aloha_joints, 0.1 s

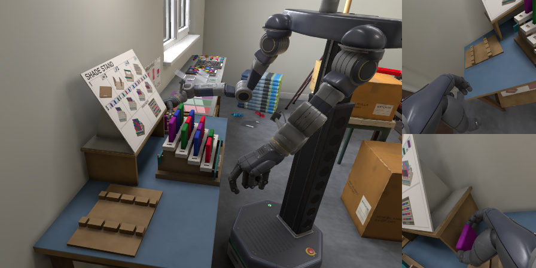R joints 67 31 -42 57 91 -55 -15, 566 -383 88, 40 79 -46, 90 -44 2, 56, tips 16 12 125, 24 83 125, 7 82 125, -10 40 64, -21 39 58. L joints -6 35 44 99 4 -101 -48, 503 328 182, 0 0 -100, -98 21 0, 58, tips 15 -10 124, 24 -84 126, 7 -83 126, -10 -40 66, -21 -39 60. Torso joints 623. Base. Camera 860 795 644, -35 -81 -47, -92 38 5
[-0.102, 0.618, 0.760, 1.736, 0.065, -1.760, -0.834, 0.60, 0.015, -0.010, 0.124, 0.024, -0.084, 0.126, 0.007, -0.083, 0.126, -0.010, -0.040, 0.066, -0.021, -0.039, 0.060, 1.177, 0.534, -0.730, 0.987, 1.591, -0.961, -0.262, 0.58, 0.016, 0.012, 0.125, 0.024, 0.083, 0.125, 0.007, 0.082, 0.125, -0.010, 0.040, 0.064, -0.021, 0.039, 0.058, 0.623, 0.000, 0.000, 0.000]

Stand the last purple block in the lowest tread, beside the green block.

[-0.102, 0.618, 0.760, 1.736, 0.065, -1.760, -0.834, 0.61, 0.015, -0.011, 0.124, 0.024, -0.084, 0.126, 0.007, -0.083, 0.125, -0.010, -0.040, 0.066, -0.021, -0.038, 0.060, 1.184, 0.535, -0.734, 1.015, 1.575, -0.965, -0.232, 0.42, 0.017, 0.044, 0.117, 0.022, 0.066, 0.123, 0.006, 0.065, 0.121, -0.010, 0.040, 0.061, -0.020, 0.039, 0.056, 0.623, 0.000, 0.000, 0.000]
